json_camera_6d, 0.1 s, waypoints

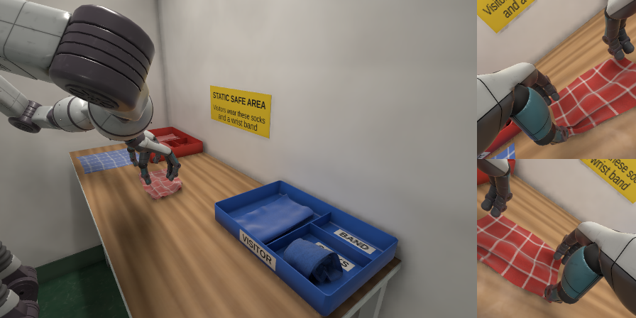R -290 66 948, -2 93 36, 80 -20 56, 58, tips 21 19 153, 30 97 155, 6 97 155. L -392 7 1097, -1 93 36, -87 17 -46, 58, tips 21 -19 153, 30 -97 154, 6 -97 154. Base. Camera 477, 1 -93 -36
{"right": {"position": [-0.290, 0.066, 0.948], "rotation": [-0.598, -0.297, 0.745, 0.802, -0.198, 0.564], "gripper": 0.058, "thumb": [0.021, 0.019, 0.153], "index": [0.030, 0.097, 0.155], "middle": [0.006, 0.097, 0.155]}, "left": {"position": [-0.392, 0.007, 1.097], "rotation": [0.491, 0.316, -0.812, -0.871, 0.165, -0.463], "gripper": 0.058, "thumb": [0.021, -0.019, 0.153], "index": [0.030, -0.097, 0.154], "middle": [0.006, -0.097, 0.154]}, "base": [0.000, 0.000, 0.000]}

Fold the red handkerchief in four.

{"right": {"position": [-0.289, 0.067, 0.952], "rotation": [-0.593, -0.295, 0.749, 0.805, -0.202, 0.557], "gripper": 0.050, "thumb": [0.021, 0.024, 0.153], "index": [0.030, 0.093, 0.155], "middle": [0.006, 0.092, 0.155]}, "left": {"position": [-0.390, 0.005, 1.100], "rotation": [0.489, 0.316, -0.813, -0.873, 0.171, -0.458], "gripper": 0.055, "thumb": [0.021, -0.022, 0.153], "index": [0.030, -0.096, 0.154], "middle": [0.006, -0.096, 0.154]}, "base": [0.000, 0.000, 0.000]}
